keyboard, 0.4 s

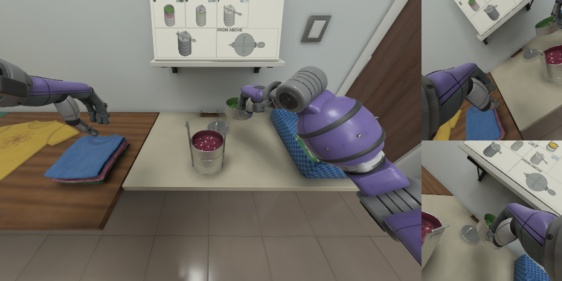R 112 259 436, -12 93 35, -31 -37 88, 0, tips 17 42 123, 21 54 126, 5 50 123, -12 51 122. L -273 200 278, 1 99 14, -9 14 -99, 24, tips 15 -27 125, 21 -66 125, 4 -66 125, -12 -67 121. Base. Head 0 42. Camera 1241, 0 67 74, 100 0 0

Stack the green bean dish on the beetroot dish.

R> a48 r61 s47
